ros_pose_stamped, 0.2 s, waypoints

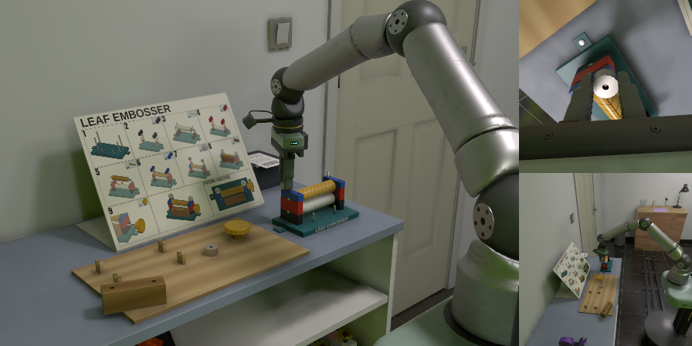R 654 -154 106, 0 0 -100, 88 -47 0, 25. Base. Camera -312 778 576, 71 -63 -32, -66 -75 0
pose: {position: {x: 0.6541, y: -0.1536, z: 0.1062}, orientation: {x: 0.858, y: 0.514, z: 0.001, w: 0.000}}
gripper: {position: 0.0253}
base: {forward: 0.0000, left: 0.0000, turn_left: 0.000}

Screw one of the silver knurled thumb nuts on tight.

pose: {position: {x: 0.6534, y: -0.1543, z: 0.1052}, orientation: {x: 0.954, y: 0.300, z: 0.001, w: 0.000}}
gripper: {position: 0.0000}
